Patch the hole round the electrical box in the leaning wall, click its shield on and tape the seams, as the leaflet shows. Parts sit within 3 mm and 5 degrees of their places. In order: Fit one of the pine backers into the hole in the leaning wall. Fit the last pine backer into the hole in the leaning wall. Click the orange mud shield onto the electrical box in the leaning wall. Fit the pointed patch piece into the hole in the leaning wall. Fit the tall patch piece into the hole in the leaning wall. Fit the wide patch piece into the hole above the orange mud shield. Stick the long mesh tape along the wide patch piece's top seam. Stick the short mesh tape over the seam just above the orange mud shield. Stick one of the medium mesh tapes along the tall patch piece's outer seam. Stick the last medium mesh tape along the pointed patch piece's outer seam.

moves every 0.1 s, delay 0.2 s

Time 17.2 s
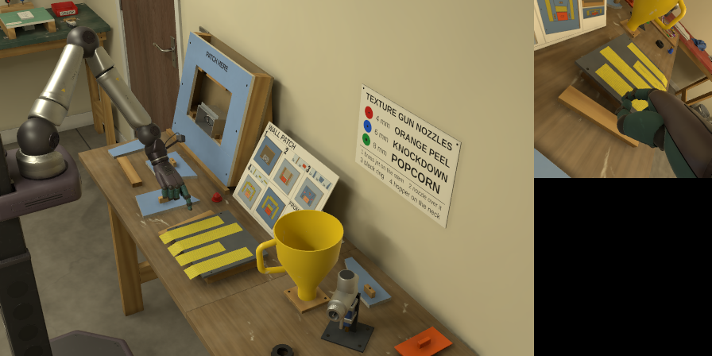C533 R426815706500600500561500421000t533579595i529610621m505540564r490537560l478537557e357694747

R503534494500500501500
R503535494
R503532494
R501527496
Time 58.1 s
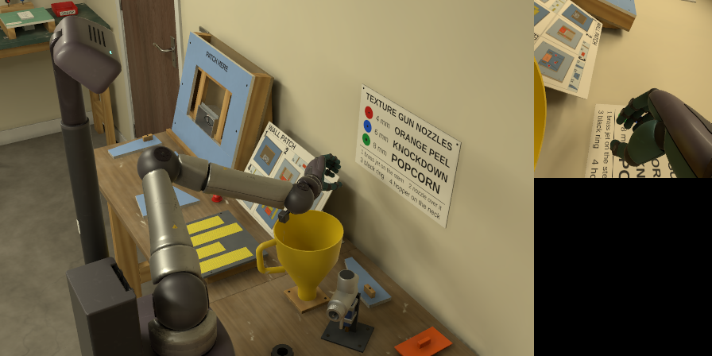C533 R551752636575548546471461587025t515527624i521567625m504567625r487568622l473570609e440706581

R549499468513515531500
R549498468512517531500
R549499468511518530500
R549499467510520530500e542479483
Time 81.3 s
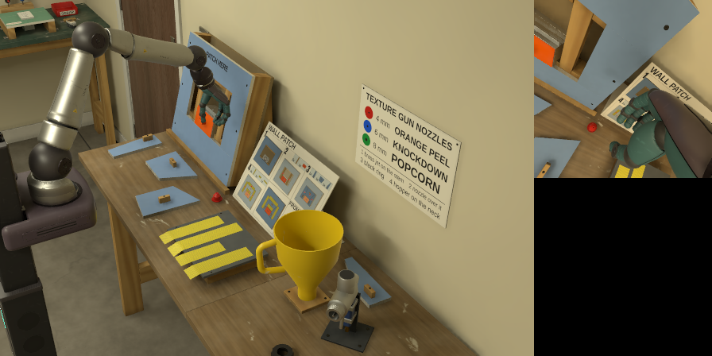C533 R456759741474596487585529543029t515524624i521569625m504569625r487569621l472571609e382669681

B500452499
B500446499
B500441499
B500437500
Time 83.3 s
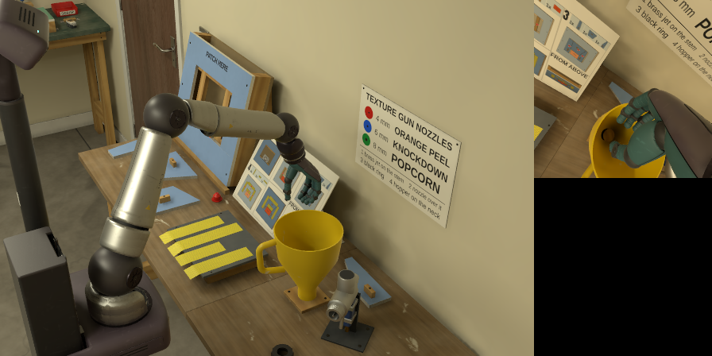C533 R523759623474596488586529543029t515524624i521569625m504569625r487569621l472571609e449670563

B500453500
B500458500
B500464500
B500471500
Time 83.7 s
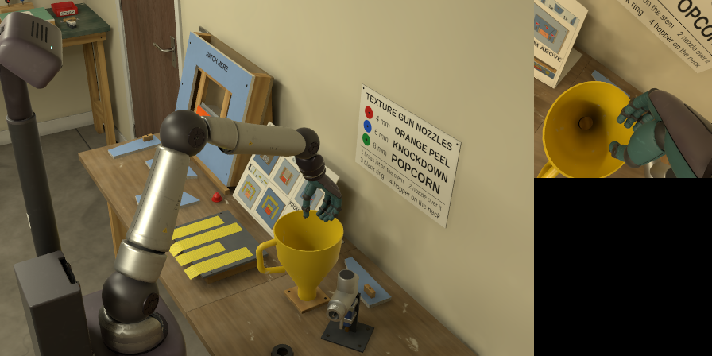C533 R534759605474596488586529543029t515524624i521569625m504569625r487569621l472571609e459670546

B500478500
B500485500
B500492500
B503497500
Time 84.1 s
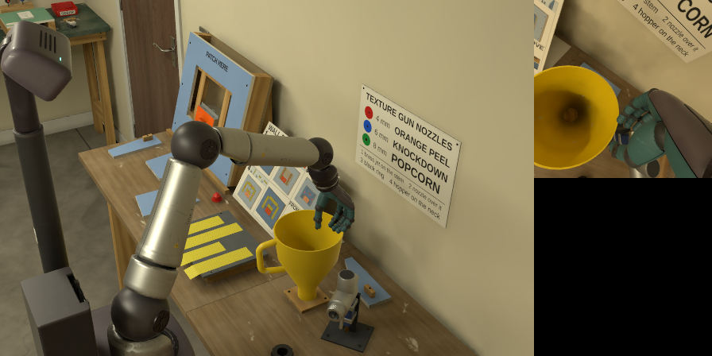C533 R539759595474596488586529543029t515524624i521569625m504569625r487569621l472571609e464670537

B513500500
B528499500
B542499500
B552498500
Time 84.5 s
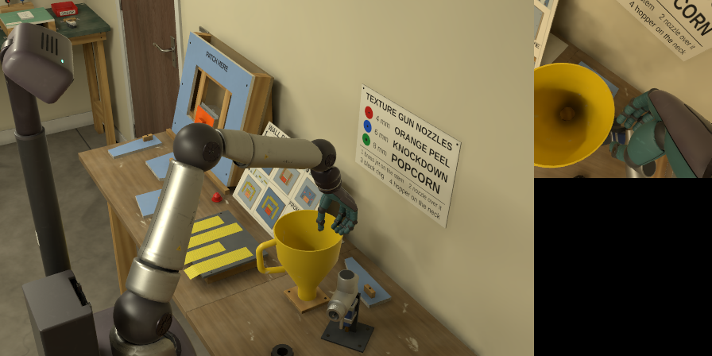C533 R541759595474596488586528543029t515524624i521569625m504569625r487569621l472571609e469670539

B557498501
B558498501
B553498501
B543499500
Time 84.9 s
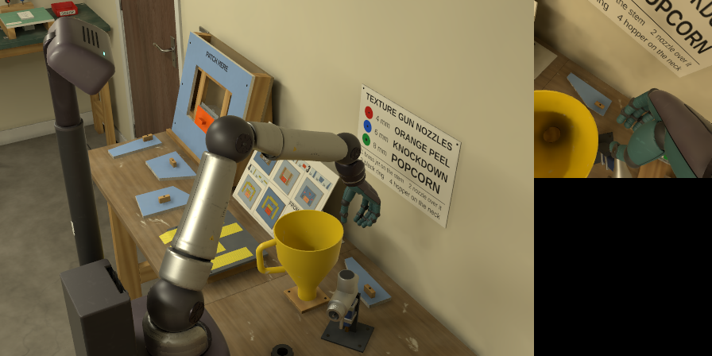C533 R561759605474596487586529543029t515524624i521569625m504569625r487569621l472571609e488670549

B530499500
B515500500
hold
hold
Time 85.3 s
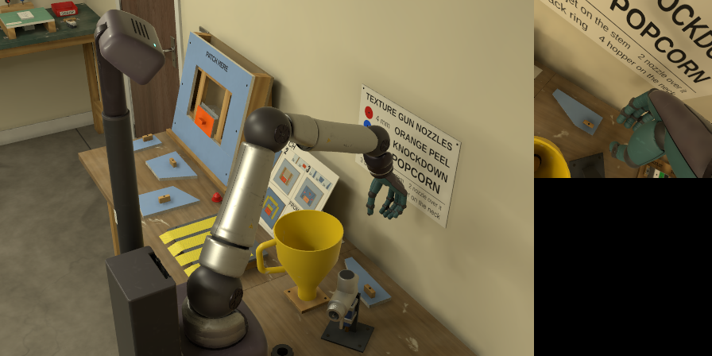C533 R576760613474596487586529543029t515524624i521569625m504569625r487569621l472571609e500669555

hold
hold
hold
hold
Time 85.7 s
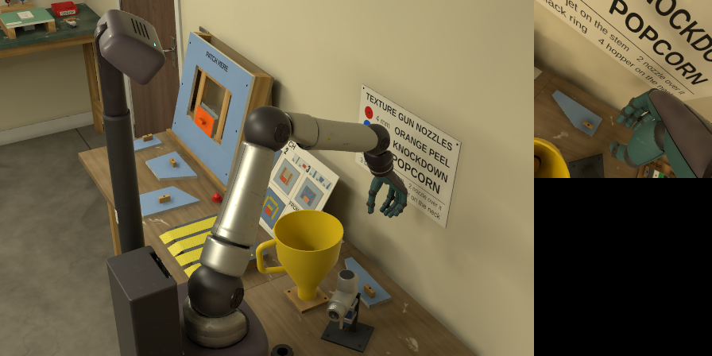C533 R575759613474596488586529543029t515524624i521569625m504569625r487569621l472571609e500670555

hold
R501515499502500501500
R503532500504500502500
R506553500507500503500
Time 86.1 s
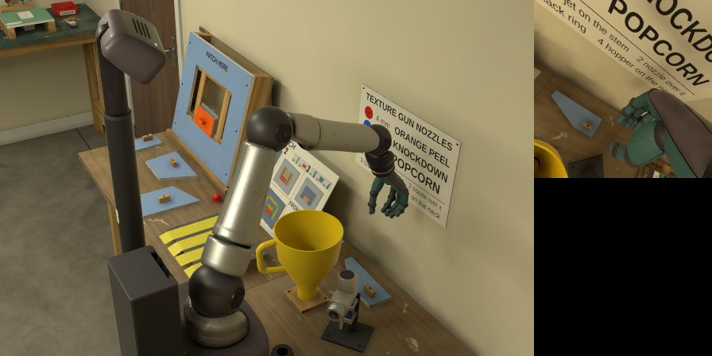C533 R575760613474596488586529543029t515524624i521569625m504569625r487569621l472571609e500670555

R509563501508500503500
R508571501
R507574501
R503574501500500500500
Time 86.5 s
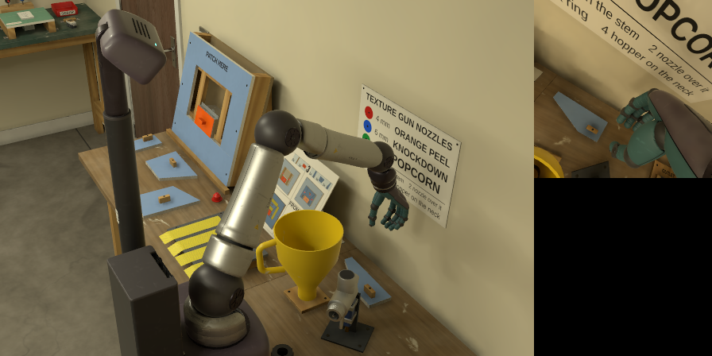C533 R578779614471595494584529545029t515524624i521569625m504569625r487569621l472571609e509676558

R499572501496500498500
R495567501494500497500
R492560501494500497500
R490549500495500497500
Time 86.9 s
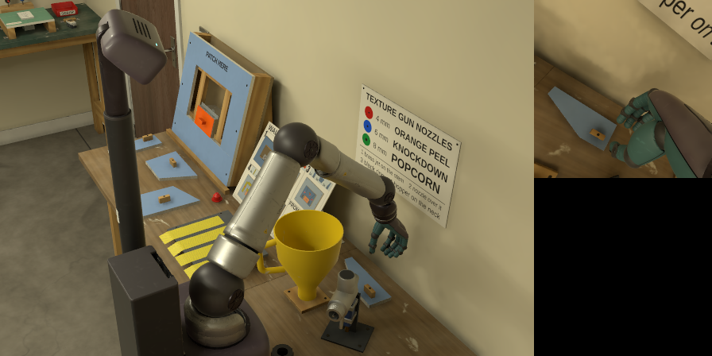C533 R579800615471595493585529545029t515524624i521569625m504569625r487569621l472571609e516687566

R491538499
R493526499498500498500
R495516499
R497508499
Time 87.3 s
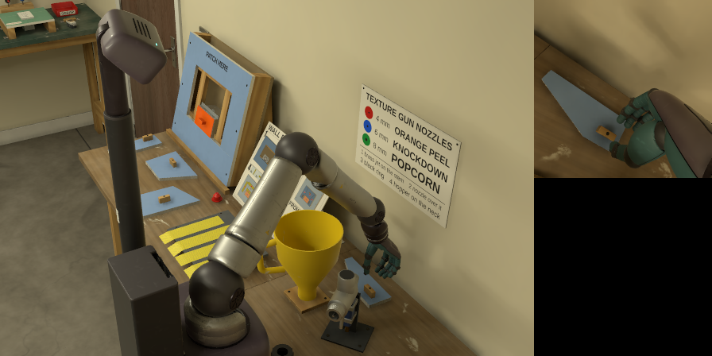C533 R576816615473596488585529543029t515524624i521569625m504569625r487569621l472571609e516695573

hold
hold
hold
R499506500
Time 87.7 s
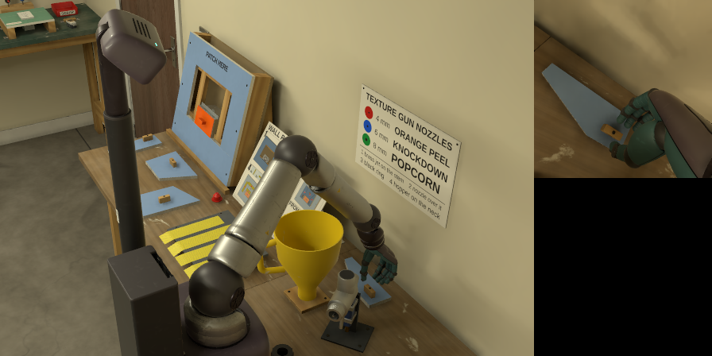C533 R575819615474596487585529543029t515524624i521569625m504569625r487569621l472571609e516697574

R499513500
R498520501500500501500
R499522500
R499521500
